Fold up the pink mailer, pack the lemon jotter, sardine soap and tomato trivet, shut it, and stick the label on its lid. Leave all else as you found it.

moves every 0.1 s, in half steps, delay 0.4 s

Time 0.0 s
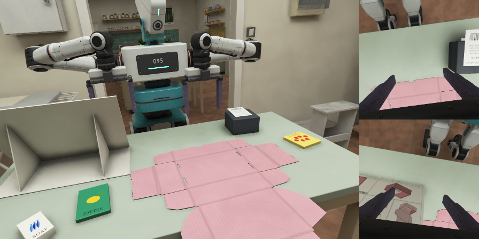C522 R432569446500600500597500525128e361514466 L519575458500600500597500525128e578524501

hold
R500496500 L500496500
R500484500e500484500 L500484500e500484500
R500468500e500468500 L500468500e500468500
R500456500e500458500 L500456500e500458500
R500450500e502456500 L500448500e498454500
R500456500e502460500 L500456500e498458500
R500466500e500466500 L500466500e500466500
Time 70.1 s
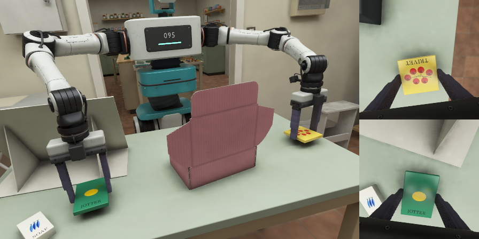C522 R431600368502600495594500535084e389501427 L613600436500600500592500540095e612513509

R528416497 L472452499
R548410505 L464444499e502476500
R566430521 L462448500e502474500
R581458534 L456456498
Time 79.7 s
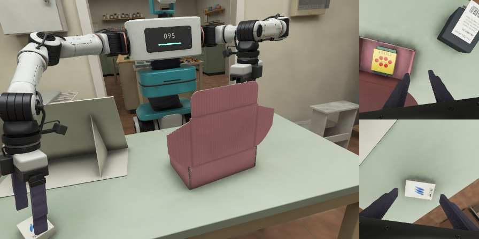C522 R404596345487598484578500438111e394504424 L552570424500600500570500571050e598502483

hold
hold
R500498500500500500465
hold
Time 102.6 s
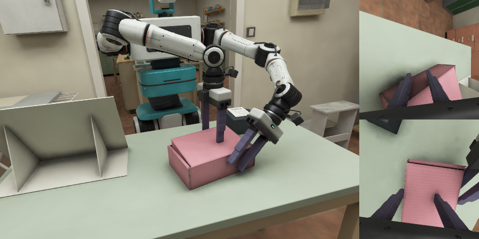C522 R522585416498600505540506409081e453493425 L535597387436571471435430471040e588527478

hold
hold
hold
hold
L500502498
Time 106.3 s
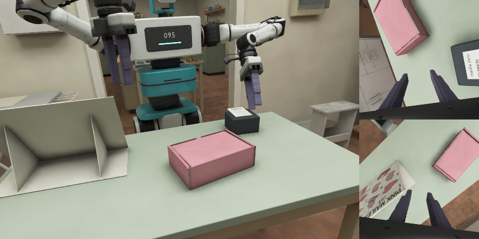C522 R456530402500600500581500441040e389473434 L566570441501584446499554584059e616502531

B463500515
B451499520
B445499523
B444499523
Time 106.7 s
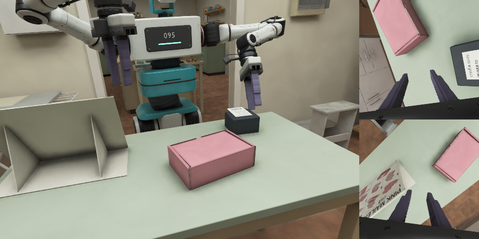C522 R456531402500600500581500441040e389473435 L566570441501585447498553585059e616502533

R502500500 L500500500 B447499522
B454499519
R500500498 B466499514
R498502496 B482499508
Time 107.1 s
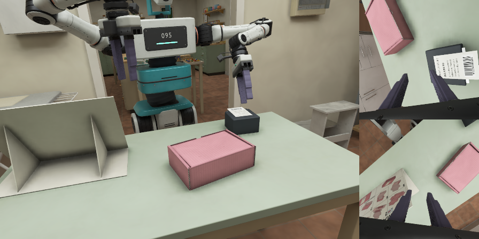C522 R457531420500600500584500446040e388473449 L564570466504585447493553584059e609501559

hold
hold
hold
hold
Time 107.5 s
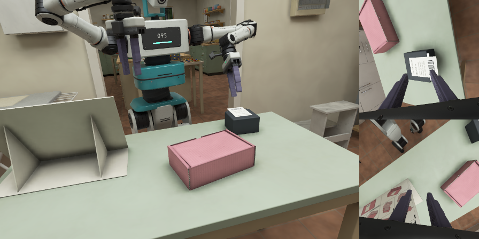C522 R456530439500600500587500451040e386473463 L561569490507584447488554584059e600502586

hold
hold
hold
L499544506
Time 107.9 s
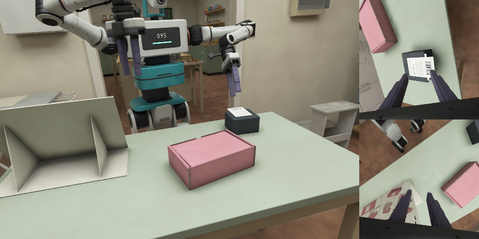C522 R456531439500600500587500451040e386473463 L561570491507585447488553584059e599502587

L499580510500502500500
L499560508
L500520504
hold
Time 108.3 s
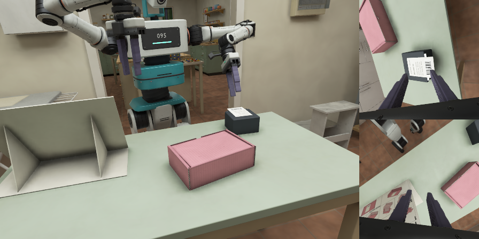C522 R456531439500600500587500451040e386473463 L561571491507584447488554584059e599502587

hold
hold
hold
L500498498
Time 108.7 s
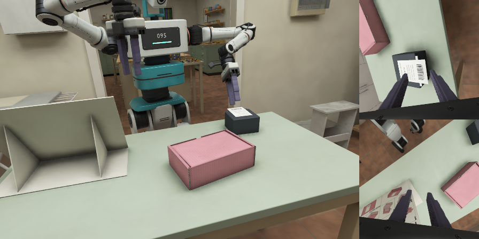C522 R456531439500600500587500451040e386473463 L561581493507585447489553584059e599505587

hold
L500500498
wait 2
L501518488
L503538474
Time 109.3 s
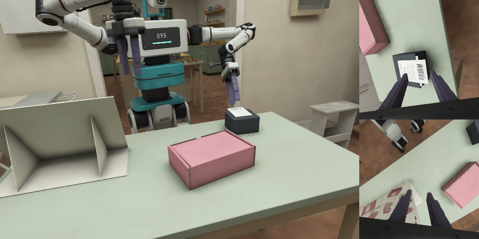C522 R456531439500600500587500451040e386473463 L560581492507585447489553584059e599505587

L503540472
L502534478
L504524484
L503514490500500500491
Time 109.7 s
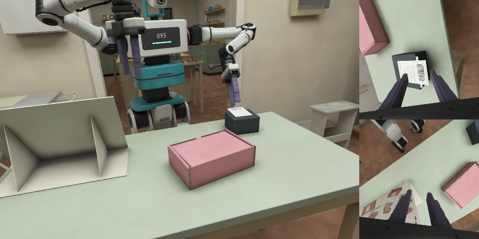C522 R456531439500600500587500451040e386473463 L561582491507585447489553584059e599505585

L500500500
L497486506500500500480
L499480510
L499480512500500500489
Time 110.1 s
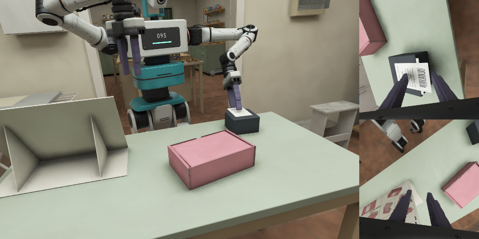C522 R456531439500600500587500451040e386473463 L561590486507585447489553584059e599508578

L499484508e501488508
L500486504500500500490
L500490502
L500492498
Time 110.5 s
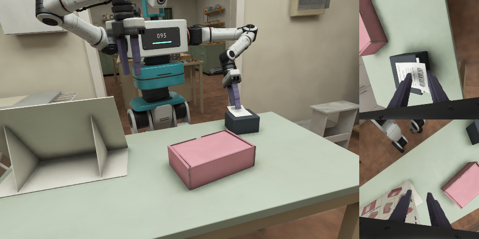C522 R456531439500600500587500451040e386473463 L561588487507585447489553584039e599507580

hold
hold
L500500500
L500500500500500500482
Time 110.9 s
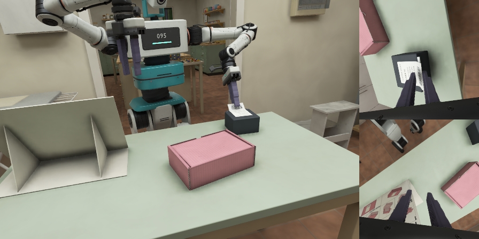C522 R456531439500600500587500451040e386473463 L561585488507585447489553584018e599506581

hold
hold
hold
hold
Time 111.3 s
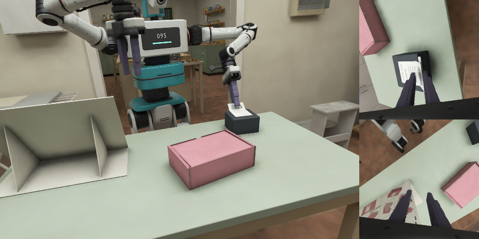C522 R456531439500600500587500451040e386473463 L561585488507585447489553584018e599505581

hold
L500494502
L500482500
L500470496
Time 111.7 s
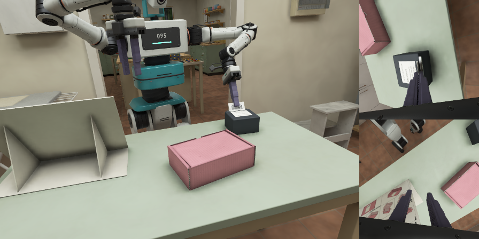C522 R456531439500600500587500451040e386473463 L561584488507585447489553584000e599505581

L501462492
L502454484
L502450480
L504448476
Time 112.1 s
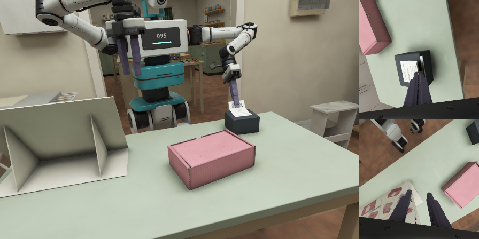C522 R456531439500600500587500451040e386473463 L561582487507585447489553584000e599505581

L504448476
L502440482
L501428492e496468498
L500438498e496474500
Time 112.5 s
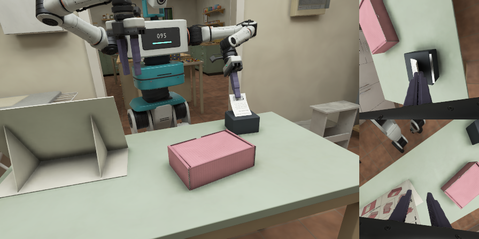C522 R456531439500600500587500451040e386473463 L561572484507585447489553584000e599502581

L500470500
hold
hold
L500500500
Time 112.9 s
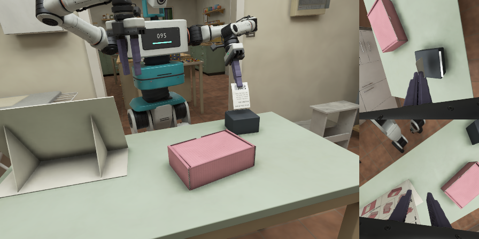C522 R456531439500600500587500451040e386473463 L562557481507585447489553584000e599497579

B505500497
B516500489
B531499478
R501504494 L501504494 B544499469
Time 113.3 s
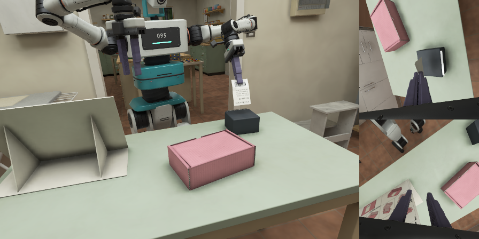C522 R456531439500600500587500451040e386473463 L562556481507585447489553584000e599495579

L499504494 B553498463
B554498462
B550499465
B540499472
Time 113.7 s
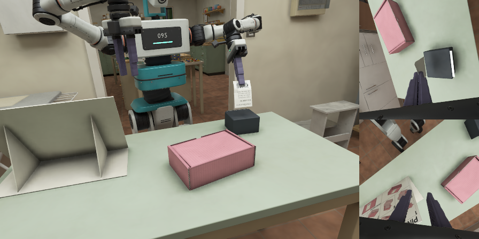C522 R454530434500600500586500448040e385473460 L562555472505585447491553584000e602495569

B525499482
L500496504
R499496506
hold
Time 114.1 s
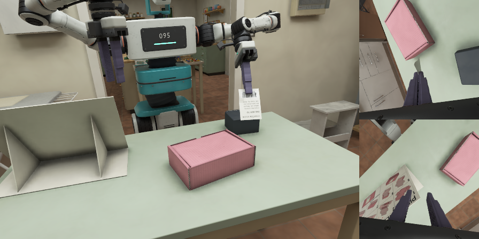C522 R448531413500600500579500439040e382473448 L559556440499585447501553585000e610495531

hold
hold
hold
hold
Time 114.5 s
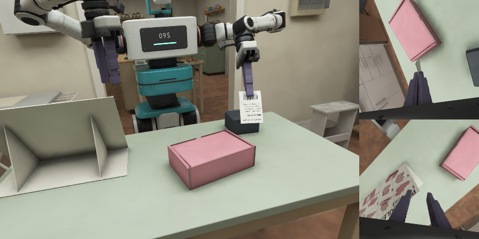C522 R446531409500600500577500437040e381473444 L557555432498585447504553585000e611495521

L466504473500490500500
L431506445500478500500
L416508436500474500500
L418506438500476500500e428480372
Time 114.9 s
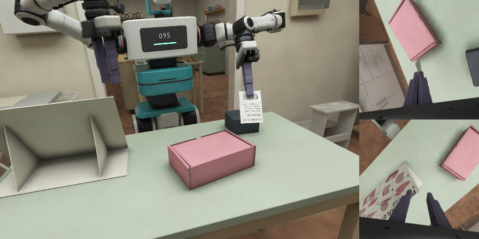C522 R446531408500600500577500437040e381473445 L557556431498585447503553585000e611495521

L420506438498476500500e415482381
L420508438498476500500e406488392
L418508438500476500500
L420508438500476500500
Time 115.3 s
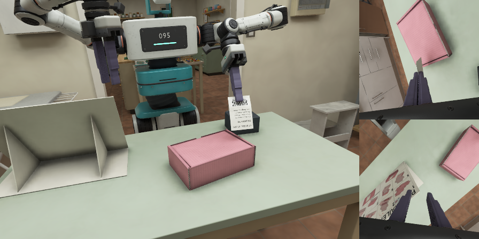C522 R446531408500600500577500437040e381473445 L544557420506585448491552585000e604492501

L429520445498476500500
L440530454498478500500
L466522473498486500500
L491508491
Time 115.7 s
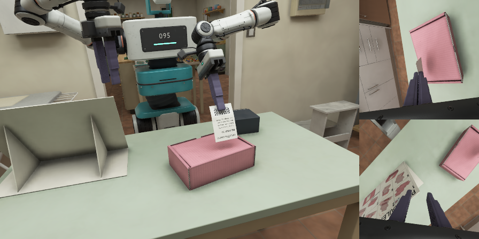C522 R446531408500600500577500437040e381473445 L528558408514585450477552582000e584489477

hold
hold
hold
hold
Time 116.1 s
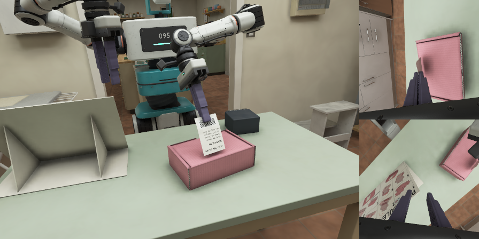C522 R446531408500600500577500437040e381473445 L515563398523585453464553577000e566493465

L500500502
hold
hold
hold
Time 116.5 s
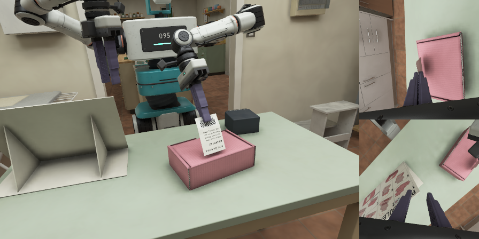C522 R446531408500600500577500437040e381473445 L516563398523585452465553577000e566493465

L502514500
L502528502
L495534514
L488530525
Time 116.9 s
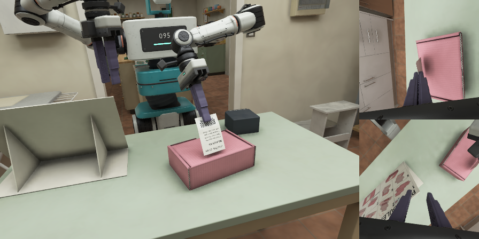C522 R446531408500600500577500437040e381473445 L516563399523585452465553577000e566493465

L487528529
L490528525
L490534521
L490538517
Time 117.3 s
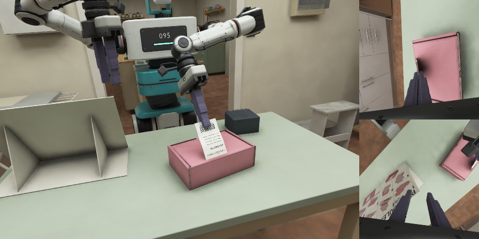C522 R446531408500600500577500437040e381473445 L515569401522585452465553577000e566495465

L492540515
L497536510500502500524
L497522506
hold
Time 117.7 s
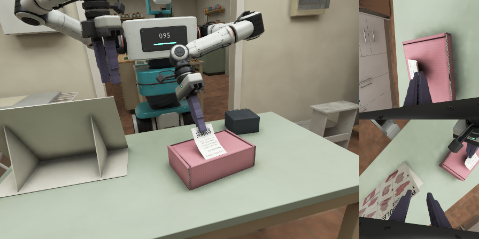C522 R446531408500600500577500437040e381473445 L513576406523585452465553577000e565498464

L500502500
hold
L500500500
L498498504
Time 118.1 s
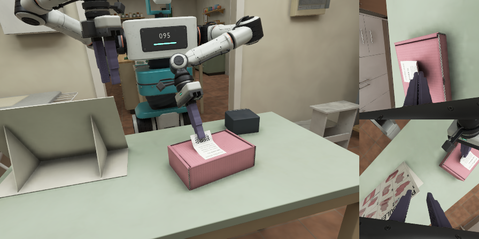C522 R446531408500600500577500437040e381473445 L512582408522585452465553577000e565502464

L490496521
L482492538
L482482540
L487478531
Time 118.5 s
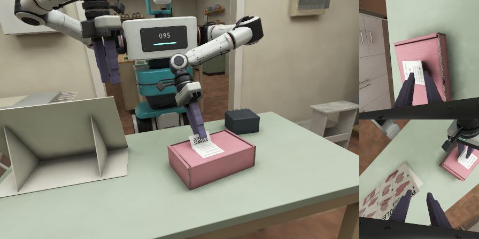C522 R446531408500600500577500437040e381473445 L512582408522585452465553577024e565502464

L492486515
hold
L500500500
hold
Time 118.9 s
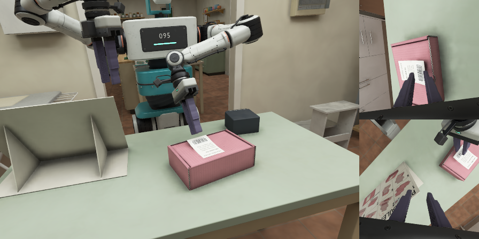C522 R446531408500600500577500437040e381473445 L508579415522585451465553577024e564501463

L502500498504500502489
L507504489515500508500
L512510479529500513500
L512518477536500518500
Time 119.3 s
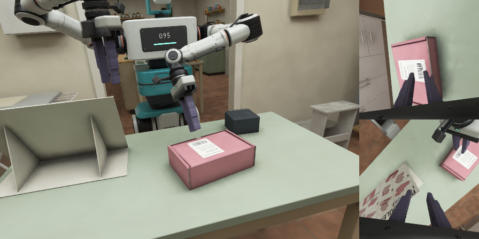C522 R446531408500600500577500437040e381473445 L508578416522585452465553577024e564500463

L510522481536500518500
L507526487536500518500
L503530492535500515500
L502532496523500510500
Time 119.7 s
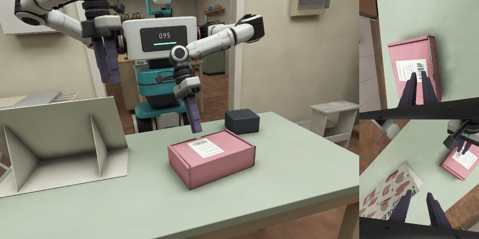C522 R446531408500600500577500437040e381473445 L510580413516592465462538584013e566501464

L500532498512500505500
L500520500512500505500
L500506500515500508500
L500490500512500505500
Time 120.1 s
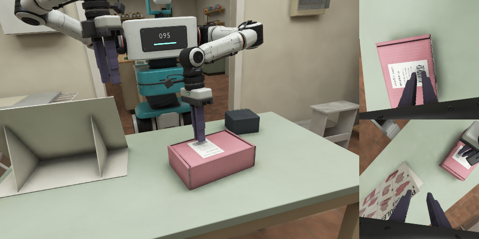C522 R446531408500600500577500437040e381473445 L511586411504600491459510591013e566506464

L502474496
L510470475
L523482452
L526502440
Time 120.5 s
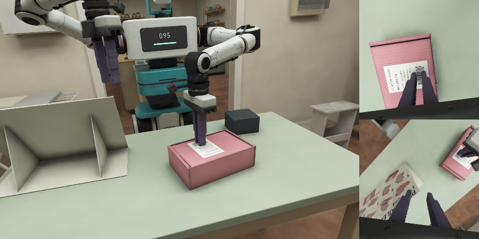C522 R446531408500600500577500437040e381473445 L511588411499600501458498591013e563510463

L526516444
L515524465
L505526488496500500500
L500520498488500495500
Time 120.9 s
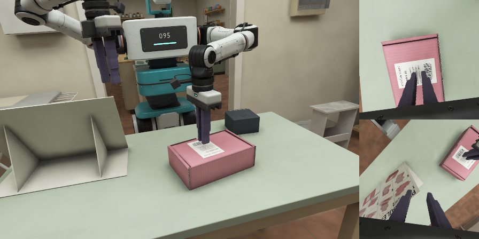C522 R446531408500600500577500437040e381473445 L514583404499600502458498591013e561508462

L500512500483500492500
hold
hold
L500512500500500500500
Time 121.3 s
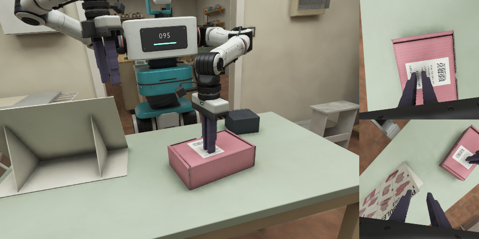C522 R446531408500600500577500437040e381473445 L517588397499600500458499591013e555511461

hold
L500508500
L500488500
L502462504500500500540
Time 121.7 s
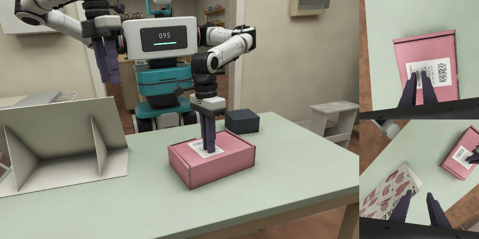C522 R446531409500600500577500437040e381473445 L517588397503600494459507591013e559510462

L512442519500500500540
L524442539502500500540
L539458558502500500540
L547472571504500502532
L549478577e578478546
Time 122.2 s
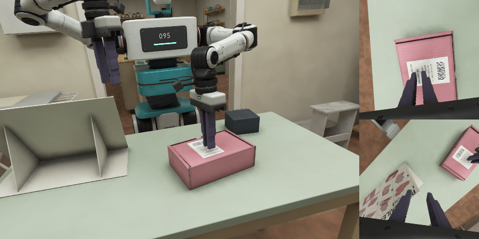C522 R446531408500600500577500437040e381473445 L517582398503600494459507591013e560508462

L549478577504500500500
L549478577504500500500
L549480577506500501500
L549480577
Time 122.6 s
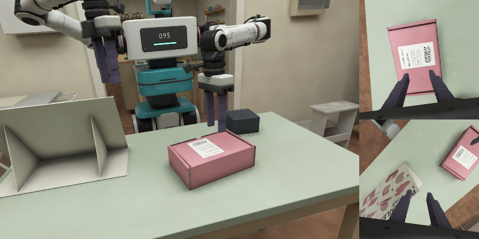C522 R446531408500600500577500437040e381473445 L526574411502600495459505591053e574502468

L549480577504500500500
L551478577504500502500
L551478577506500503500
L549478577506500501500
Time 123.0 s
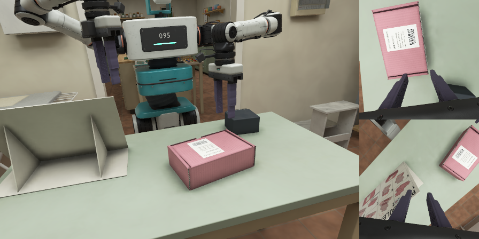C522 R446531408500600500577500437040e381473445 L536569428501600496459504591060e589498480

L545480571
L528488545
hold
hold
